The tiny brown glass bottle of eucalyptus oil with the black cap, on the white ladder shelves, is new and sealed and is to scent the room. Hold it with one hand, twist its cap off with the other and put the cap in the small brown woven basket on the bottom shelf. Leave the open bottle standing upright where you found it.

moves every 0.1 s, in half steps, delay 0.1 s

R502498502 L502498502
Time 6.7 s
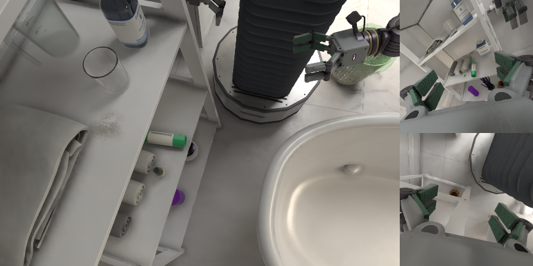C572 R487661403499600500596501471112e426575477 L554642345402519491498535594112e676616426

R502500498 L498496496504500502500
R506504494498502502491 L494494488510502502493
R510508486498506506500 L484490476522502504500
R516512480496508508487 L474484464534502506486
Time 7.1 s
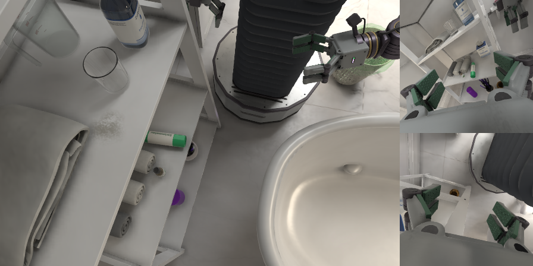C572 R488662402498600499595502470102e427577477 L553642343402518492498529596105e676617424

R520514472494510508500 L460480450544502504500
R522516468492514510500 L450474440552502502500
R524510466492516510489 L442470436556498500491
R524504468490516508500 L436470436554494498500e450516416
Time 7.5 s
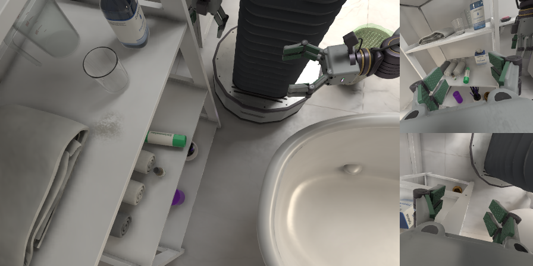C572 R492666395491600495592506461090e435592477 L543637331401517500499495600094e670621408

R522498468488516504486 L432470440548490494489e446512420
R522492470488518502500 L428468444542486490500e450506424
R520488470488518502488 L424468446536482488490e440506434
R522482466488518502500 L418470448530478486500e428508442
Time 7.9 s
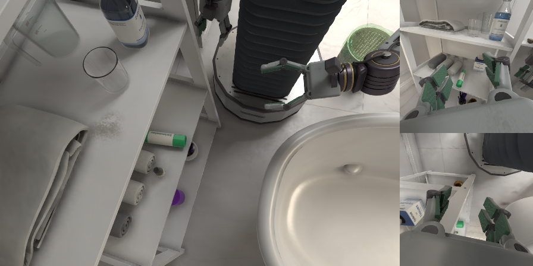C572 R497666388487599489586506449068e442602475 L528631318402522499490461592075e659624390

R524478462488518500491 L410470448522476484494e418504444
R528476458486518496500 L406472448512476484500e410500448
R528474454486520496500 L402474448502476486500e402498456
R528474452486520496497 L402480452488476486497
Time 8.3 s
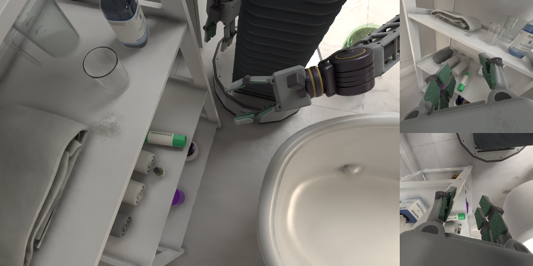C572 R502661379486597482578499437053e449610471 L507626307406533487472451582063e642625378

R532474448486518494500 L400484452476480486500
R532476448486516492500 L402488454466484486500
R532478450486516492500 L408492458456488486500
R528480460488514494500 L422496464456492488500
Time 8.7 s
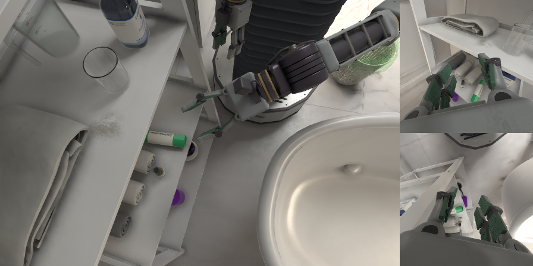C572 R508657368488596474568489428050e458618465 L486623296413538469457470585060e621622370

R524484468490510496500 L438498472460496490500
R518488478494508496500 L458498482468498492500
R512492488496506498500 L476498490478498494500
R506494494 L490498496488500496500
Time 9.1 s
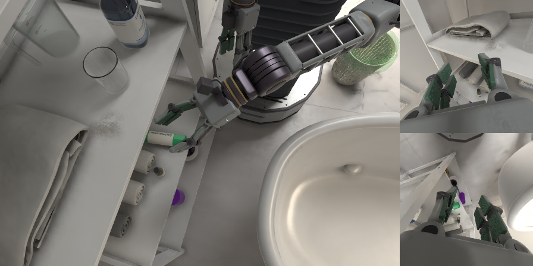C572 R512654362489595469562482423050e464622461 L473623290416534458454496589060e608619367

L498498500494500500500
hold
hold
hold
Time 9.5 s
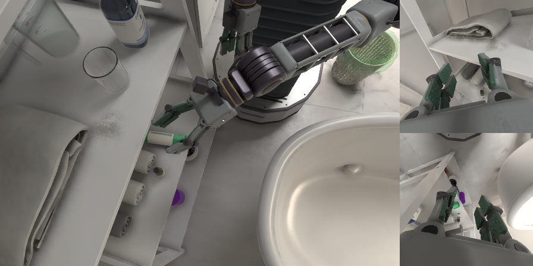C572 R513654361489594469562482423050e465623460 L472624290416533456454500589060e606618368

R502498502
L504496502
R504496504 L506494502
hold
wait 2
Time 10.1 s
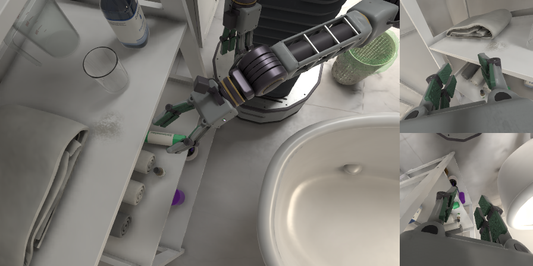C572 R513654362489594469562482423050e465623460 L473623290416533456454500589060e607618368

hold
R502502500 L502500502
R502508500e496510496 L502508502e496510498
R502516502e496522496 L502518502e496520498
R502524502e498532498 L502526500e498530498
R502530500e500536498 L502528500500500500500e498534496
